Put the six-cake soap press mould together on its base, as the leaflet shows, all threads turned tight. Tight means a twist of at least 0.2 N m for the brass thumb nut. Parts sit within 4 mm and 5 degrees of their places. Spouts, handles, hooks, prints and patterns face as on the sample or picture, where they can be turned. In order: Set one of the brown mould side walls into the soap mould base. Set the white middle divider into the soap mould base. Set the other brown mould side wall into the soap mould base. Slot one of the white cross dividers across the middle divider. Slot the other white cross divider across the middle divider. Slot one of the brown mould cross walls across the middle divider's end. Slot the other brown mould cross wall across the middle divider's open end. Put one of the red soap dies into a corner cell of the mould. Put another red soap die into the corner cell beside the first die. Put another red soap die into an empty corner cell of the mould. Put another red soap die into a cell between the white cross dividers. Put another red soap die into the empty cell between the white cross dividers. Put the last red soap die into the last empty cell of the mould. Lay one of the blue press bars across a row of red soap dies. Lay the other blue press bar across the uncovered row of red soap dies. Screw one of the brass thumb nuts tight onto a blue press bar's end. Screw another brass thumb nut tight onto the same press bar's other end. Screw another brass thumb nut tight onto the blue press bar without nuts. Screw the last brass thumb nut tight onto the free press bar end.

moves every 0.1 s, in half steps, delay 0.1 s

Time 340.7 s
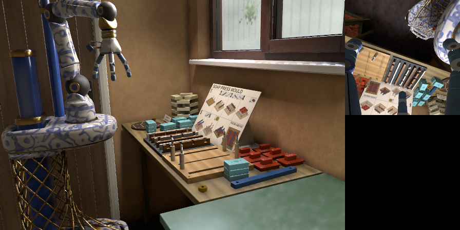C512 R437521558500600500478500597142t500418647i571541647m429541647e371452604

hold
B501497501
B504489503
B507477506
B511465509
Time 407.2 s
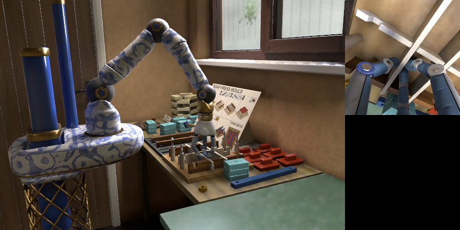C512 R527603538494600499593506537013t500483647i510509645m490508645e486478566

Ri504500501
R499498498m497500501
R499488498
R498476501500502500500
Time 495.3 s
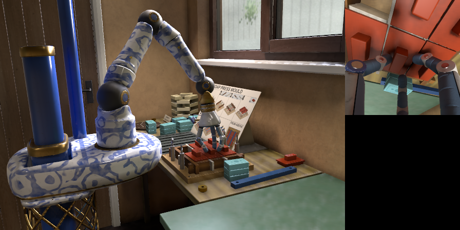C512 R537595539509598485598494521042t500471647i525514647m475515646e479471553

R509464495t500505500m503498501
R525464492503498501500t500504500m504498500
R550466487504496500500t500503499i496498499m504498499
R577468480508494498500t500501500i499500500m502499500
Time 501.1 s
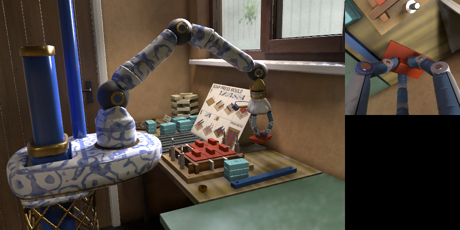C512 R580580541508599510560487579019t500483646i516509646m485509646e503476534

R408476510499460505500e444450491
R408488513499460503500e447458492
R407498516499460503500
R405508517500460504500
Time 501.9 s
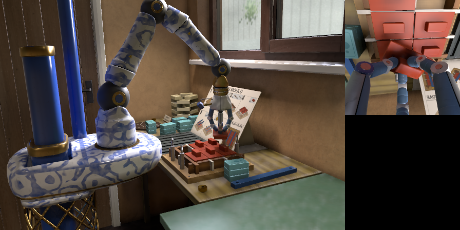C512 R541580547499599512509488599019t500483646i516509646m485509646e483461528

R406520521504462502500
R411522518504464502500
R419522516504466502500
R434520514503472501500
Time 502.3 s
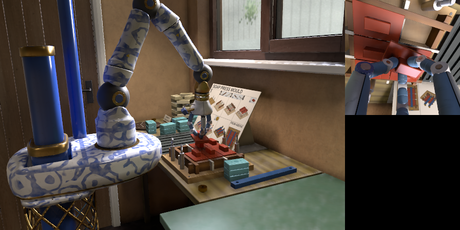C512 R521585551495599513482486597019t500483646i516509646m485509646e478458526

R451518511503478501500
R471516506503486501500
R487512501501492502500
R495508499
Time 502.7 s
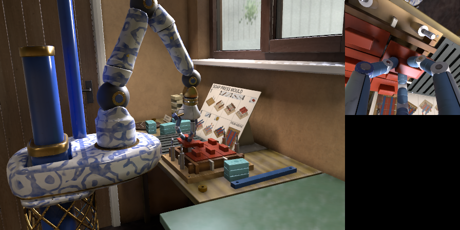C512 R512588553493599514469484594019t500483646i516509646m485509646e478458527

hold
hold
R500498500
R500500500
R500506500
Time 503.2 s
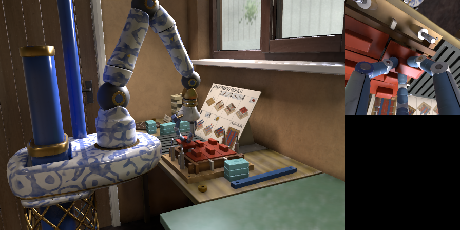C512 R512589553492599514468484593019t500483646i516509646m485509646e478459527

R500514500501498497500
R500518500500498496500i484493492m517492491
R500518500
R500518500499500498500
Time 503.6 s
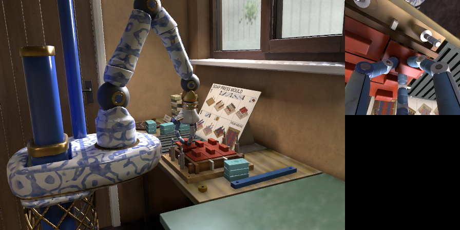C512 R512593553494599514467485593019t500483646i516509646m485509646e480460528

R500518500
R498516501
R500512500
R500506500
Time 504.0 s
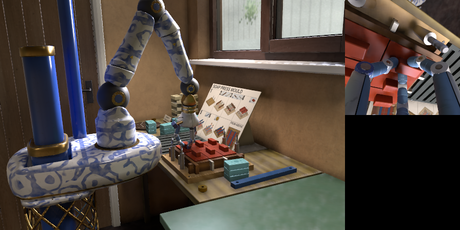C512 R512596553494599513467486593019t500483646i516509646m485509646e483462529

hold
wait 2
Rt500506498i491496496m509496496
Rt500501500i499500500m501500500
Rt500499500i501500500m499500500
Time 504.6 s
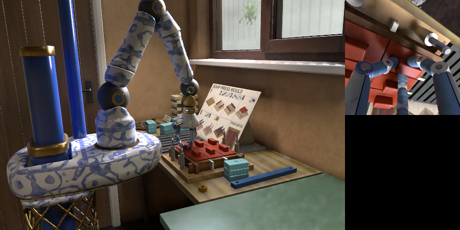C512 R512597553494599513467486593021t500483646i517509646m484509647e484462529

Rt500498500i501501500m499501500
Rt500498499i501501499m499501499
Rt500498499i502501499m498501499
Rt500497500i503502500m498502500
Ri502501500m498502500
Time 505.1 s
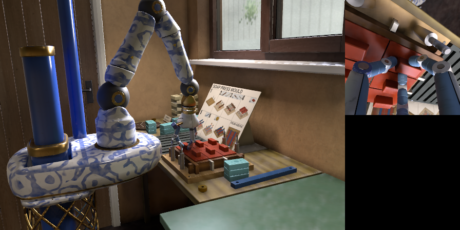C512 R512596553494599513467486593027t500479646i520511646m481511646e484462529

Rt500497500m498501500
Rt500498500
hold
R500498500
hold
R500496500
hold
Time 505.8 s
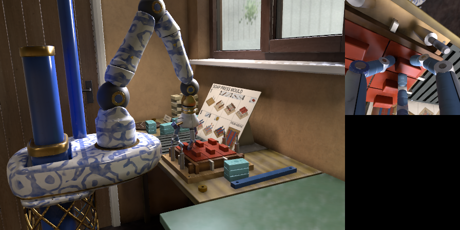C512 R512596553494599513467486593031t500477646i521511646m479512646e483461529

hold
Rt500499501i500501501
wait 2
R500488500
R500476500500502500500
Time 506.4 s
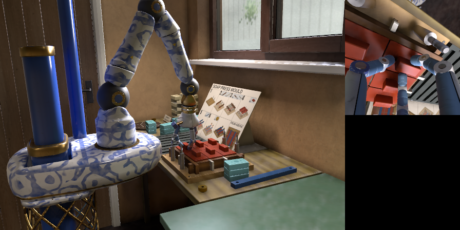C512 R512596553494599513467486593032t500476647i521512647m479512646e482461529

R500472500498510501500
R500474500498516501500
R503472498498526504500
R503470498496532505500e470488501
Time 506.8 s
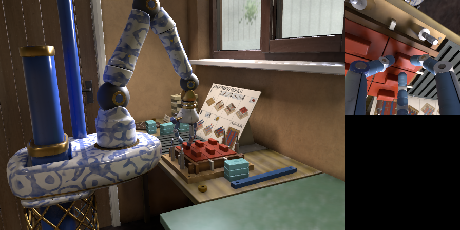C512 R512590553495599513475486596032t500476647i521512647m479512646e477458527

R509472495496536505500e474492504
R514476492495538503500t500498500i502501500m498501500
R521484485495540503500t500492500i507504500m493504500
R525492483498540504500t500490500i509505500m491505501
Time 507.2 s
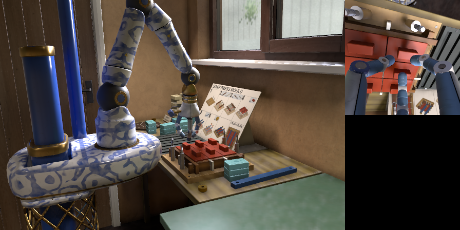C512 R514585552495599511502489599034t500474647i522513647m479512646e473457528

R531500482498538504500m493504501
R533504478495538503500m496502500
R535506477495538503500
R533504478497538502500
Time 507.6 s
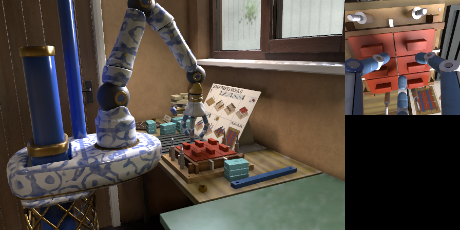C512 R521585548495599510530492595052t500465647i529517647m471517647e476458529

R533506478497540502500
R535506477497540502500
R535506477497538502500
R535504477497538502500
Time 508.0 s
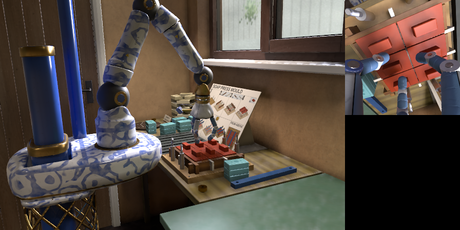C512 R528586543496599509556495583053t500465647i530518647m470517647e480461531

R533504478497538502500
R532504476497538502500
R535506477497538502500
R535506477497540502500
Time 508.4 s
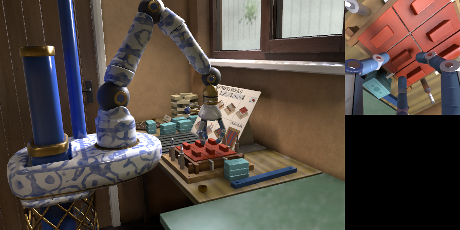C512 R535587538496600508577498564053t500465647i530518647m470517647e485464533

R533506478497540502500
R533504478497538499500
R533504478497538499500
R535504477497538502500e522520517
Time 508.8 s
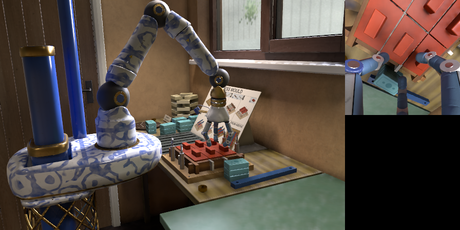C512 R542588533497600507592500540053t500465647i530518647m470517647e489467535

R535506477497538502500
R533506478497538502500
R532504476497540499500
R535504477497540499500
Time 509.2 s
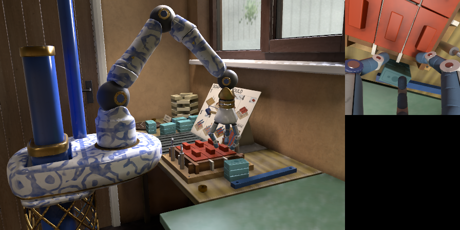C512 R549589528497600505599502513053t500465647i530518647m470517647e494471538

R535506477497538499500
R533506478498538501500
R533504478498538501500
R533504478497538499500
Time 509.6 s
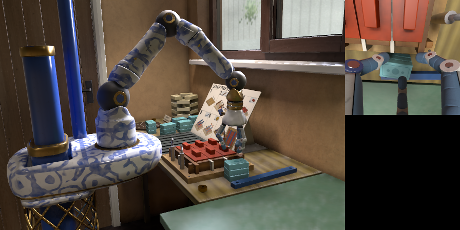C512 R557590524498600505599503484053t500465647i530518647m470517647e499476539

R535506477497538499500
R535506477497540499500
R532506476497540499500
R533504478497538499500e522530510
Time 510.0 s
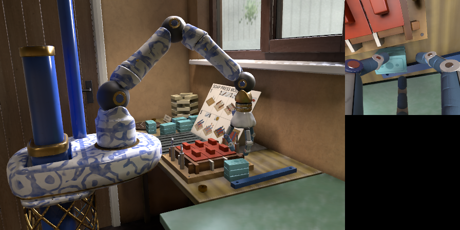C512 R564591519498600503590503456053t500465647i530518647m470517647e504481540

R533504478497538499500
R535506477497538499500
R535506477497538499500
R533506478499540498500
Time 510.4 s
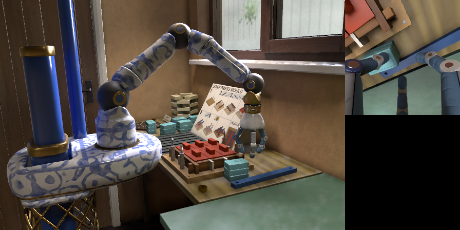C512 R571592514499600501574502433053t500465647i530518647m470517647e509488541

R533506478499538498500
R532508479497536499500
R528518481497532499500
R523530484499528498500
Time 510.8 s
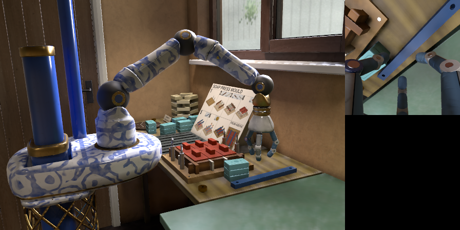C512 R578594509499600500553501415053t500465647i530518647m470517647e514494540

R518540487499520498500
R512546493499512498500
R505538497500506500500
R502526499
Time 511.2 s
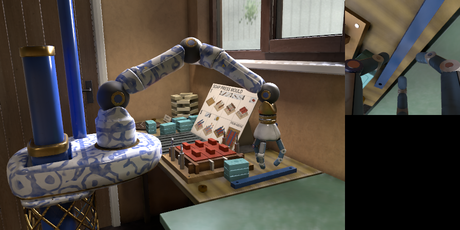C512 R581603507499600500542500409053t500465647i530518647m470517647e518501539

hold
hold
hold
R499500498
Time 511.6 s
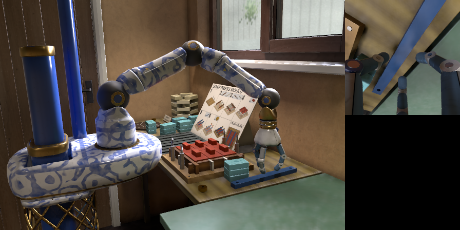C512 R582605507499600500541500409053t500465647i530518647m470517647e519502538

R499502498
R500508500
R501516502
R501522502
R500526500
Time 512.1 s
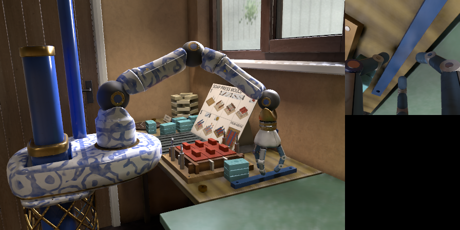C512 R582607507499600500541500409053t500465647i530518647m470517647e520503538

R500526500e506520506
R500526500499502498500
R500520500
R500514500
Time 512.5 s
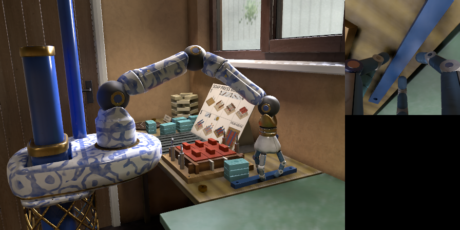C512 R582613507500600499541499409053t500465647i530518647m470517647e521507539

R500508500
R500502500
hold
Rt500503500i498498500m503499500
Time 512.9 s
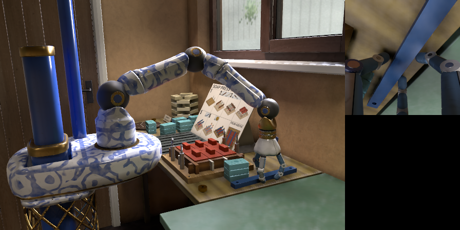C512 R582614507500600499541499409053t500465647i530518647m470517647e521507539

Rt500509500i493495500m508496500
Rt500513500i490493500m511494500
Rt500512500i489494500m510494500
Rt500507497i492495496m508495496
Rt500513493i485490491m515490491
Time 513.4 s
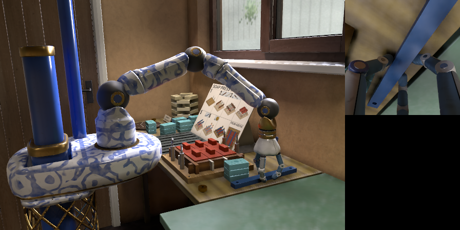C512 R582614507500600500541500409035t500474648i521513648m479514648e521507539

Rt500520490i480486487m521485486
Ri485488491m516487490
Rt500522491i489487493m511487493
Rt500521491i494487495m506486495
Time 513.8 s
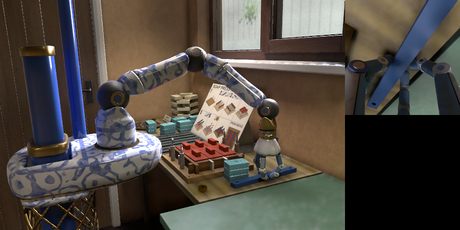C512 R582614507500600500541500409022t500474646i511511642m489512642e521507539

Ri494486495
R499498498i495485495m505485495
R500488500
R500472500t500522490m504484494
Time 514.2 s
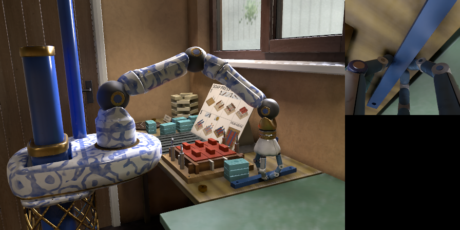C512 R582614507500600500541500409022t500473647i512511643m489511643e521507539

R498444501i496485494
R493418504
R482402513500502500500i497485495m503484495
R465402523
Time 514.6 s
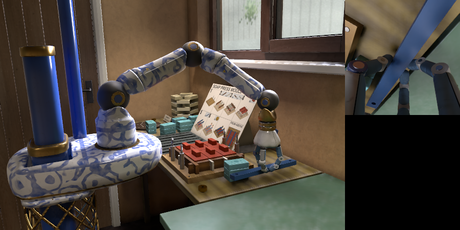C512 R581601507500600499540499409022t500473647i512510643m489510643e516497540

R444416538500504500500i499484495m501483495
R426434548e427434538
R414452555501502502500e422440541
R409464558501502502500t500524489i500484496m500484495
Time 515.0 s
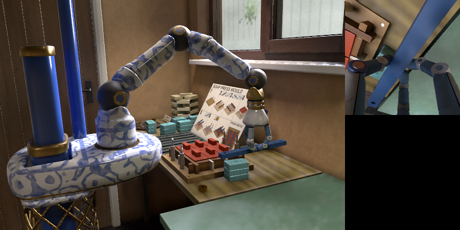C512 R568586516501600500539499408023t500472647i512510643m489510643e501483547

R406468558499504503500
R408470557
R413474556
R418480553501502502500
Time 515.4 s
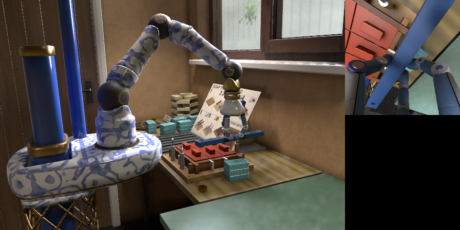C512 R549580528501600500537499407023t500472647i512510643m488510643e483472552

R430488543
R446498534
R468506521500502500500
R484510512
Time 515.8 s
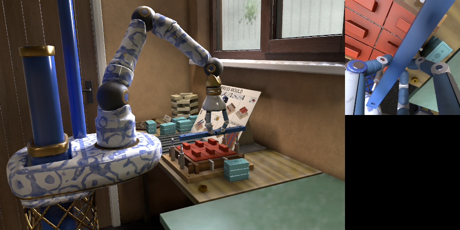C512 R536579536500600500536500407023t500472647i512509643m488510643e472467552

R495508503
R498502501
R500498500501500502500
hold
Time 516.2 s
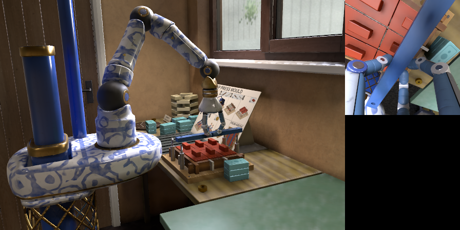C512 R535580537500600500535500406023t500472647i512510643m488510643e472467553

hold
R501502497503500501500t500525488m500484496
R500508496505500501500
R501512497506500503500
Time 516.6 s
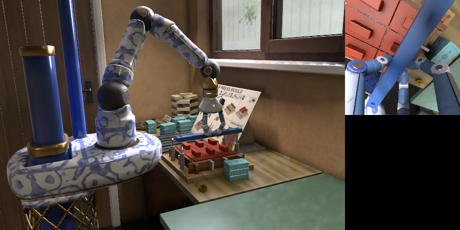C512 R535581537500600501535501406023t500472647i512510643m488510643e474468552

R501514497
R499512498503500501500
R499510498
hold
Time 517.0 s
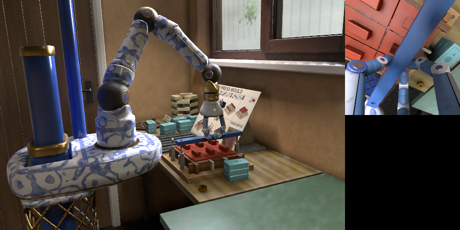C512 R535584537498600504535504407023t500472647i512510643m488510643e477469552

R500500500
hold
hold
R500508500
R500516500498500501500
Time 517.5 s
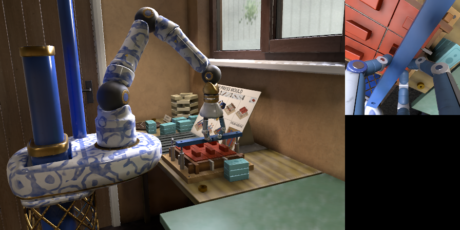C512 R535585537499600504535504407023t500472647i512510643m488510643e477469552

R500520500
R498516501e509514511
R499510498
R500506496
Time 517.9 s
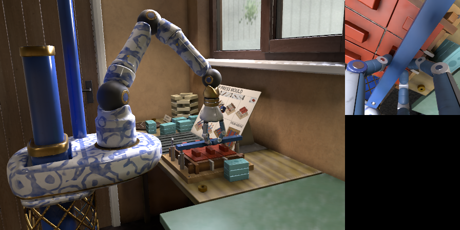C512 R535589537498600503535504407023t500472647i512510643m488510643e479472554

hold
R499500498
R498500504
R500502507
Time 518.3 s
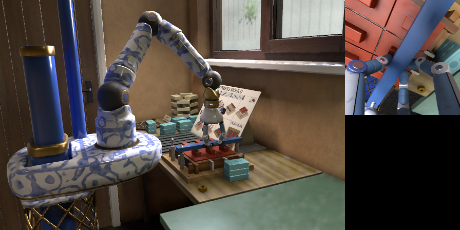C512 R535590537498600503535504407023t500472647i512510644m488510643e480472554

hold
R501502502
R500506500
R499508498
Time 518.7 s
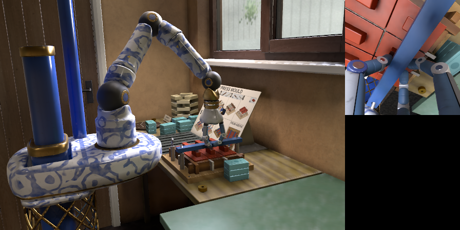C512 R535591537498600503535503406023t500473647i512510644m488510643e481473555

R499506498
hold
hold
R500500500t500513495i499495498m501494498
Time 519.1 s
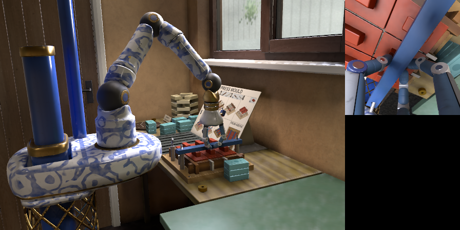C512 R535592537498600503535504407024t500472647i512510643m489511643e481473555

Rt500499500i499500500m501500500
Ri501500500m499500500
Rt500499500i502500500m498500500
Rt500499500i503500500m497500500
Rt500498499i504501500m496501500
Rt500492500i514506502m486506502
Rt500493500i517507503m482507503
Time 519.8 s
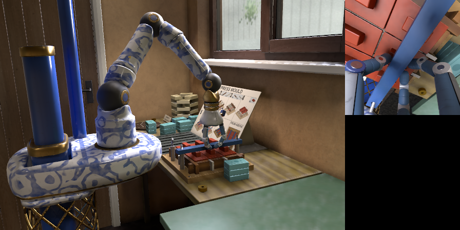C512 R535592537498600503535504407030t500469647i515512644m486512644e481473555

Rt500497500i512505502m487505502
Rt500502500i505502501m494502501
hold
hold
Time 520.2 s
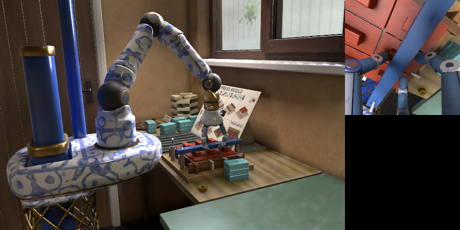C512 R535592537498600503535504407052t500465647i529517646m471517646e481473555

hold
R499488498
R499476498
R500462500i501500501
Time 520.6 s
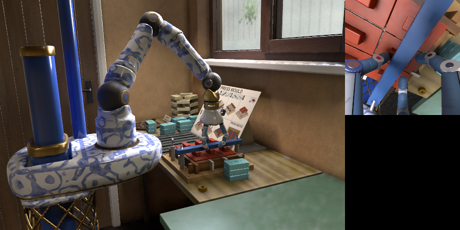C512 R535590537498600503535504407052t500466647i529517646m471518646e480472554

R501456502
R500464500
R500476500
hold
